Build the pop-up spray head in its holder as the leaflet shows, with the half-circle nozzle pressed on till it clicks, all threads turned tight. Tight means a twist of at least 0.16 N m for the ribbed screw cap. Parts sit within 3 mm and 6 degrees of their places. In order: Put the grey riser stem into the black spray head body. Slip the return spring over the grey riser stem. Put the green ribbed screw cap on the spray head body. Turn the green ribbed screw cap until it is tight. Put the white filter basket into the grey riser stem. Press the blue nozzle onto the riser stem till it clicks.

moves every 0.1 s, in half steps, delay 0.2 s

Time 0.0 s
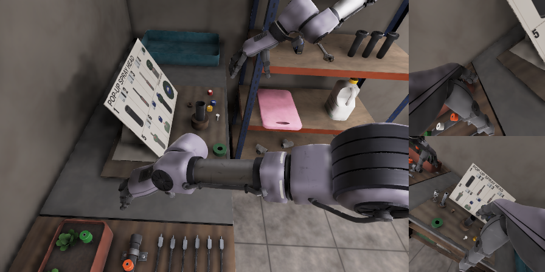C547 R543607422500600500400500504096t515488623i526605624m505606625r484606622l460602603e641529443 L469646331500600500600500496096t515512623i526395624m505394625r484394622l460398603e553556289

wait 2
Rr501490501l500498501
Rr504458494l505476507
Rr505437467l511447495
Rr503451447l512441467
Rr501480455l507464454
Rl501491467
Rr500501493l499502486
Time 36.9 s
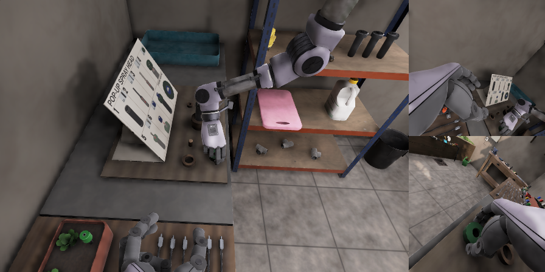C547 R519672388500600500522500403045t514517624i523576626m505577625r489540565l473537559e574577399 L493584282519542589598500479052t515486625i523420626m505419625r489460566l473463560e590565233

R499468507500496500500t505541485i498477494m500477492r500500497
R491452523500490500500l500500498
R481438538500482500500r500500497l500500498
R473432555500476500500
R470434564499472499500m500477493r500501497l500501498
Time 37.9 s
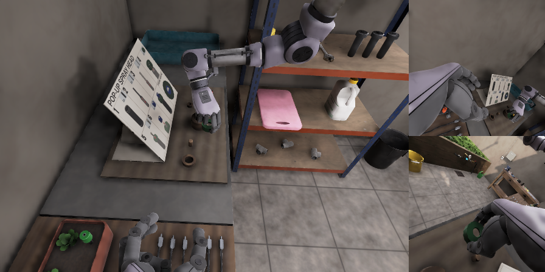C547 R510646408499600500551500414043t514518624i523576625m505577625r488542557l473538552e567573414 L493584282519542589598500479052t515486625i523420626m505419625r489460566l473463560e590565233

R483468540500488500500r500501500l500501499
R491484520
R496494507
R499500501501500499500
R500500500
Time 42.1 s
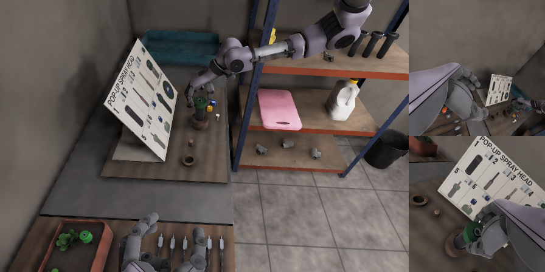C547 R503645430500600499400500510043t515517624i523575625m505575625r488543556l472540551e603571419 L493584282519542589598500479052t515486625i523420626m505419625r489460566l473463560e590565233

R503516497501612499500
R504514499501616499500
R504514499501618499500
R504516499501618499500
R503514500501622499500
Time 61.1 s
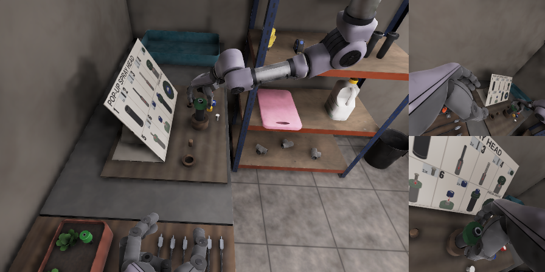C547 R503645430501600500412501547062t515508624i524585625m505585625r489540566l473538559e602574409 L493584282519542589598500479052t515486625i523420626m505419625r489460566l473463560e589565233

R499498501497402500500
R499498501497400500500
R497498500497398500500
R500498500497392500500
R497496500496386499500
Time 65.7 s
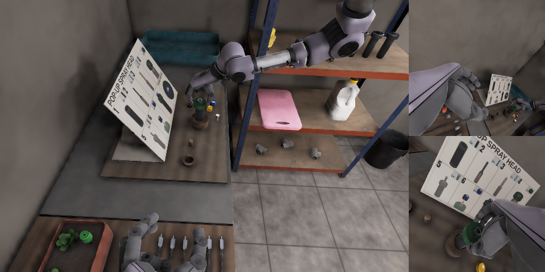C547 R502646430500600499407501536043t513517624i523575625m505575625r488542556l472540551e602574410 L493584282519542589598500479052t515486625i523420626m505419625r489460566l473463560e590565233

R504516499503618500500
R503516500501618499500
R504514499501618499500
R504514499501620496500
R504514499500622497500
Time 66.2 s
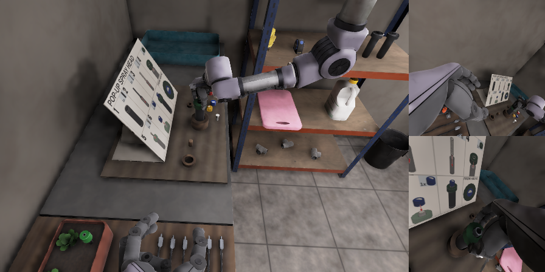C547 R502646431499600499483501599043t511517624i523575625m505575624r488542556l472540551e584578395 L493584282519542589598500479052t515486625i523420626m505419625r489460566l473463560e590565233

R504514499500618497500
R506514497500604497500
R504512496500584497500
R503512497499552499500
R503512497
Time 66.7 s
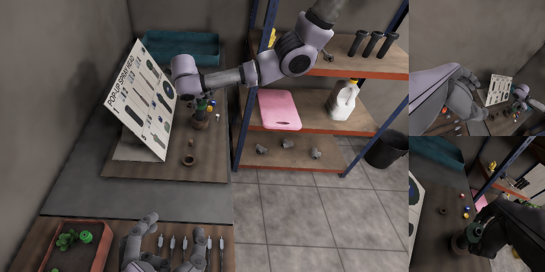C547 R502646431499600500574500567043t510517624i523575625m505575624r488542556l472540551e558573396 L493584282519542589598500479052t515486625i523420626m505419625r489460566l473463560e590565233

R503512497499506499500
R503512497499502499500
hold
Rt508537489i499482496m500482495
R503508497t503516498i499492499m500492499
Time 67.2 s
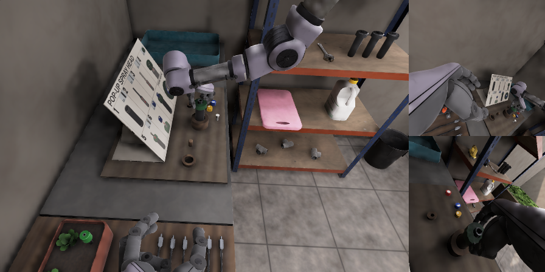C547 R502646431500600500584500555043t509517624i523575625m505576624r488543556l472540551e555572397 L493584282519542589598500479052t515486625i523420626m505419625r489460566l473463560e590565233

R503506497t499500500i500500501m500500501
R503502497t500499500i500501500m500501500
R503500497
R501498499500498500500t500500499i500500499m500500499
R500498500500492500500t500499500i500502500m500502500
R500496500500478500500t501495500i501506500m500506500r500499502l500499502
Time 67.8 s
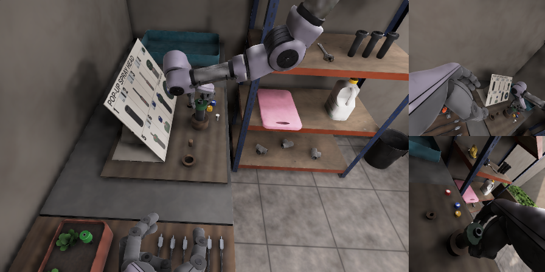C547 R503646431500600500584500554048t509514624i523577625m505578625r488542556l472540551e556573397 L493584282519542589598500479052t515486625i523420626m505419625r489460566l473463560e590565233

R500494500499462501500t504492500i501509500m500509500r500499505l500499504
R500488500499440501500t504495500r500498506l500499504
R500482500501418501500t504498501i500502500m500503500r500498506l500499505
R501472499501400501500t502501501m500499500r500499505l500499504
R501466496500392500500l500499503
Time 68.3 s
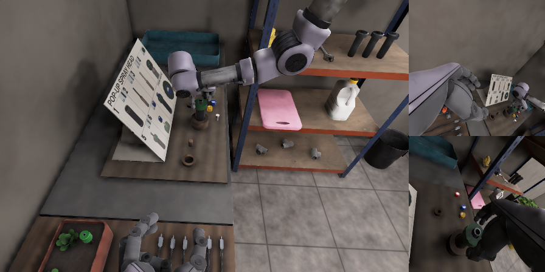C547 R503643431500600499559501580064t513507624i524586625m505586625r489541561l473539555e568576395 L493584282519542589598500479052t515486625i523420626m505419625r489460566l473463560e589565233

R496460487500386500500t501501500r500500502l500500502
R489462474500388503500r500500501
R482462459500388503500
R478464452500388503500
R473464442499388501500
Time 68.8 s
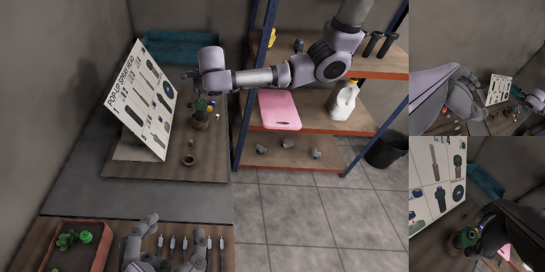C547 R501634427501600500465501594061t515509624i524585625m505585625r489540566l473538559e593578395 L493584281519542589598500479052t515486625i523420626m505419625r489460566l473463560e589565233

R472466435499386501500
R466464426497386503500
R465464422496388501500
R461462415497388500500
R459462408497388500500
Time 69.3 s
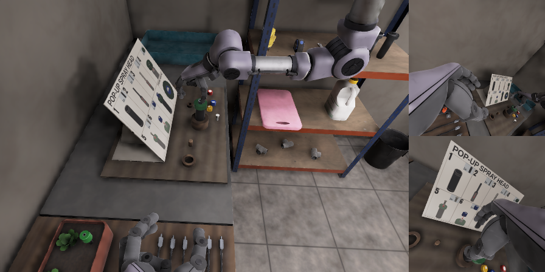C547 R494625410501600501402500518061t515509624i524585625m505585625r489540566l473538559e597577399 L493584282519542589598500479052t515486625i523420626m505419625r489460566l473463560e590565233

R458460404496390501500
R458460404496398501500
R458460404497402500500
R457458399496402499500
R457458402497408497500
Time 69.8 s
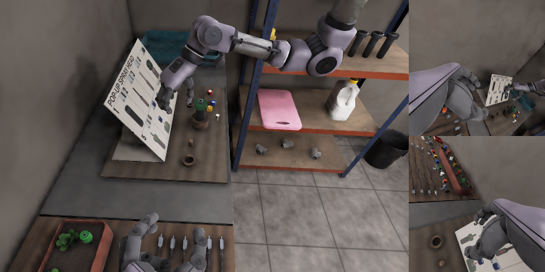C547 R483615386499600501430500428061t515509624i524585625m505585625r489540566l473538559e574577397 L493584282519542589598500479052t515486625i523420626m505419625r489460566l473463560e590565233

R458458404499414499500
R458458401499416499500
R458458404499418499500
R462462414499428499500
R471470431500444500500
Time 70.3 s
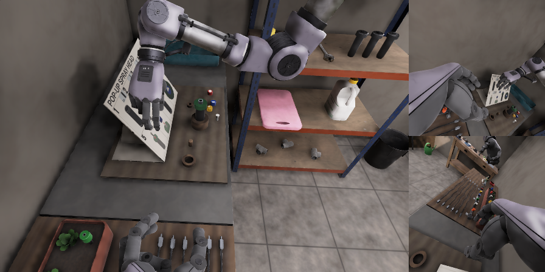C547 R472605361500600500505500400061t515509624i524585625m505585625r489540566l473538559e543565377 L493584282519542589598500479052t515486625i523420626m505419625r489460566l473463560e590565233

R485482459500466500500
R494492483
hold
hold
hold
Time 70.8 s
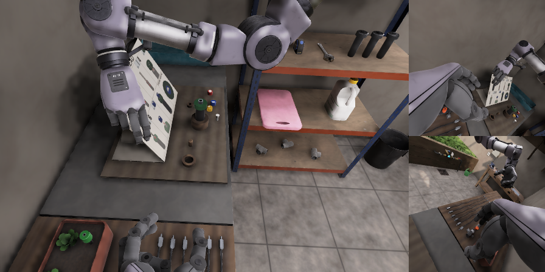C547 R466599348500600500539500408061t515509624i524585625m505585625r489540566l473538559e532556369 L493584282519542589598500479052t515486625i523420626m505419625r489460566l473463560e590565233

B497495495
B492485486
B486472474
B480460464
B475452457
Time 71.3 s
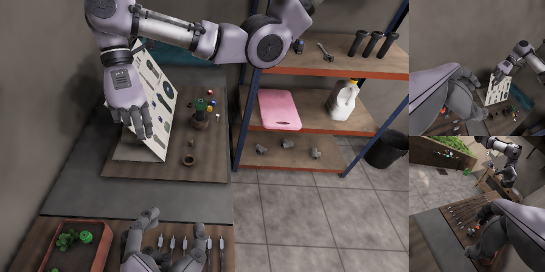C547 R469599356500600500536500407061t515509624i524585625m505585625r489540566l473538559e537556378 L494584288522542588597500476052t515486625i523420626m505419625r489460566l473463560e588565239

B471446452
B470446450
B471448451
B475454457
B480461465
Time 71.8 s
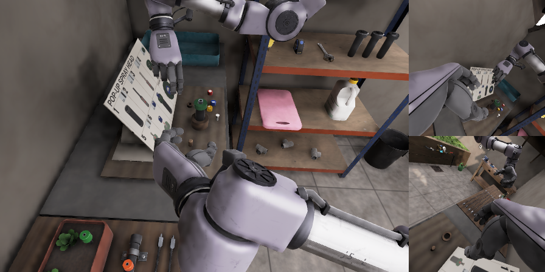C547 R488599405500600500520500402061t515509624i524585625m505585625r489540566l473538559e560557416 L502584334536542583592500460052t515486625i523420626m505419625r489460566l473463560e586565270

B486472475
B493486486
hold
hold
hold
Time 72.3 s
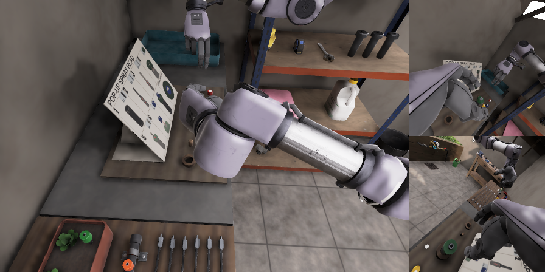C547 R504599431500600500510500401061t515509624i524585625m505585625r489540566l473538559e573557432 L510584359544542579587500451052t515486625i523420626m505419625r489460566l473463560e587565284

hold
hold
hold
R500504500 L500504500
R500512500e500512500 L500512500e500512500
R500526500e500528500 L500524500e499526499
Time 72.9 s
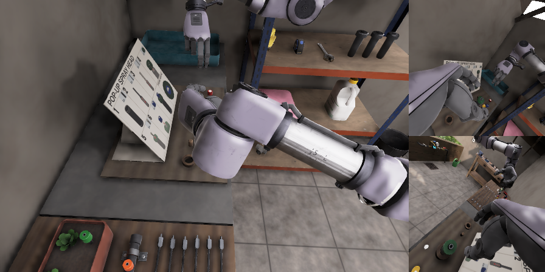C547 R503599430500600500510500401061t515509624i524585625m505585625r489540566l473538559e572557431 L509584358544542579587500451052t515486625i523420626m505419625r489460566l473463560e587565284

R501538501e500540500 L500538500e500540500
R500548500e500544500 L500548500e500544503
R500554500e501544501 L500554500e501546504
R500550500e500544500 L500550500e500546503
R500542500e500542500 L500542500e500542500
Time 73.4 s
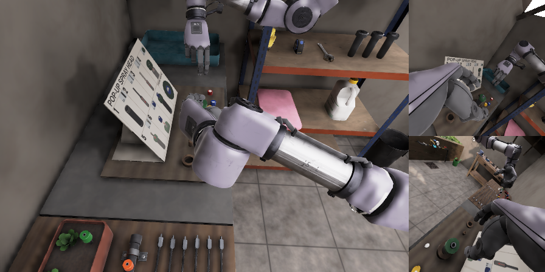C547 R503607430500600500510500401061t515509624i524585625m505585625r489540566l473538559e572564431 L509592358544542579587500451052t515486625i523420626m505419625r489460566l473463560e587572284

R499540499e500542500 L500540500e500542500
R500540500e500542500 L500540500e500540500
R500540500e500542500 L500542500e500542500
R500542500e500542500 L500542500e500542500
R500542500e500542500 L500540500e500542500
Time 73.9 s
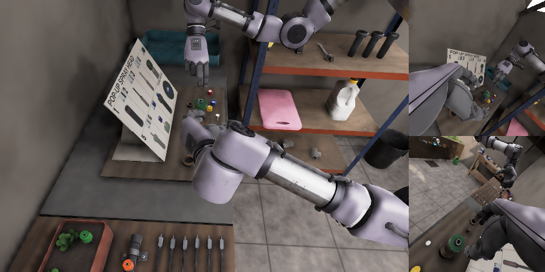C547 R503621430500600500510500401061t515509624i524585625m505585625r489540566l473538559e572578431 L509605358544542579587500451052t515486625i523420626m505419625r489460566l473463560e587586285

R500544500e500542500 L500544500e500542500
R500542500e500542500 L500542500e500542500
R500538500e500542500 L500538500e500540500
R500534500e500542500 L500534500e499540496
R500522500e499536499 L500524500e499532493
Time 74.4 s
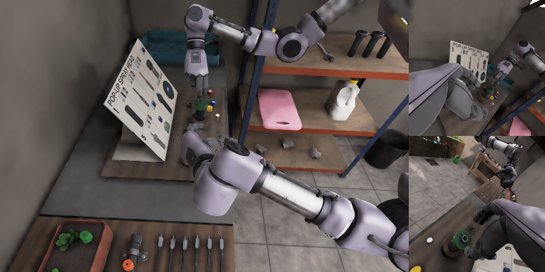C547 R503632430500600500510500401061t515509624i524585625m505585625r489540566l473538559e572589431 L509617359544542579587500451052t515486625i523420626m505419625r489460566l473463560e587598285

hold
hold
hold
hold
hold
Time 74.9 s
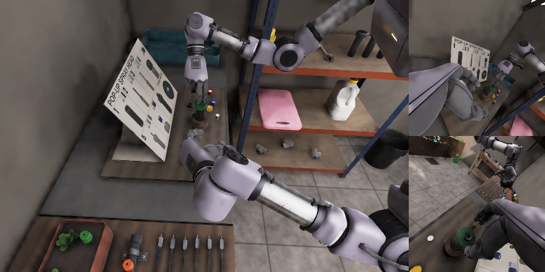C547 R503635430500600500510500401061t515509624i524585625m505585625r489540566l473538559e572593431 L509620358544542579587500451052t515486625i523420626m505419625r489460566l473463560e587602284

R500506500 L496508516
R501508501500498500500 L490516532500502500500
R503510503500496500500 L484524555499504501500
R501510501500494500500 L478532572497506503500
R500512500500494500500 L474538585497508503500
